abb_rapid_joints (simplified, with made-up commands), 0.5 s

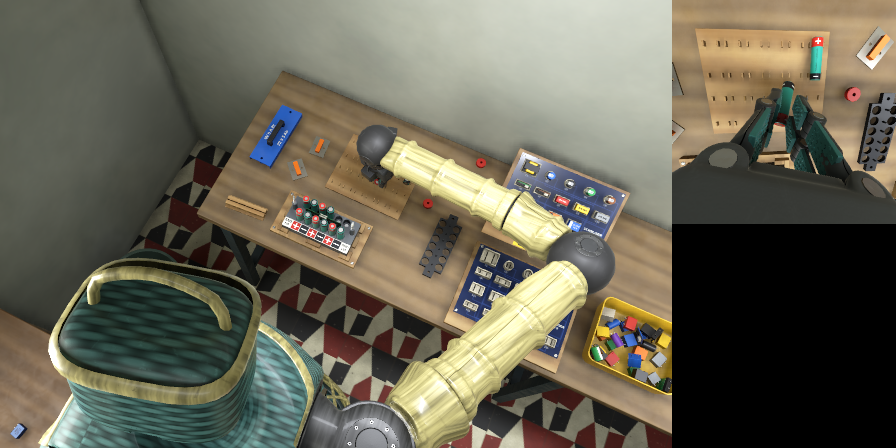R joints 79 35 80 106 64 78 99, 715 -70 893, 19 -8 -98, -39 -92 0, 17. Torso joints 786. Base. Camera 64 -168 2269, 33 11 -94, 34 -94 1
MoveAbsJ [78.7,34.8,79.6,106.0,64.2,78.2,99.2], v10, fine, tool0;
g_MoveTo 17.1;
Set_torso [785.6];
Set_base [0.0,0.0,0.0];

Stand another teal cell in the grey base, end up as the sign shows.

MoveAbsJ [76.6,35.7,85.0,104.8,83.5,79.0,101.4], v150, fine, tool0;
g_MoveTo 0.2;
